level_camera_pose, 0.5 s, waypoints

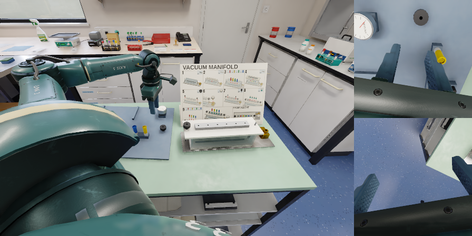R 356 70 71, 0 100 0, -68 0 74, 110. L -98 383 522, 0 100 0, -22 0 -98, 38. Base. Head 47 40. Camera 512, 0 64 77, 100 0 0
R589517268500600500432500574110 L475596380500600500478500402038 B500500500 E500500

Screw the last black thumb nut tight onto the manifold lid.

R589518268 L476596380500600500478500402038 B552452551 E499500
